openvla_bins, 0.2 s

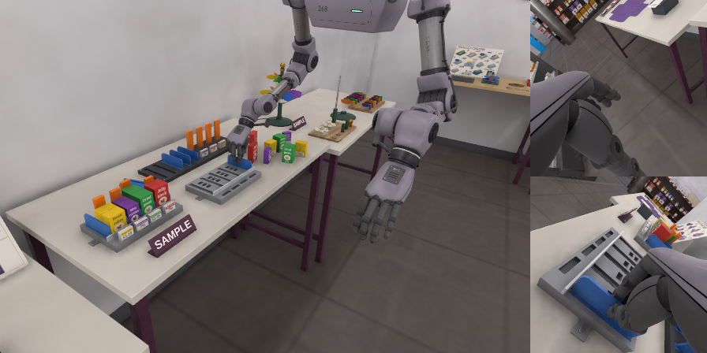R -107 -68 1388, -12 90 42, -44 33 -83, 0, tips 14 38 123, 21 50 126, 5 49 126, -12 43 56, -28 40 51. L 241 99 765, -4 88 47, 66 -33 67, 96, tips 15 12 123, 26 -105 124, 5 -106 125, -16 -106 122, -40 -102 103. Base. Camera 660, 4 -88 -47

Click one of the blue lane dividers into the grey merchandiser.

128 127 128 128 128 128 1 125 111 140 129 137 134 128 136 135 128 129 127 128 128 128 128 128 128 128 128 128 255 128 128 128 128 128 128 128 128 128 128 128 128 128 128 128 128 128 128
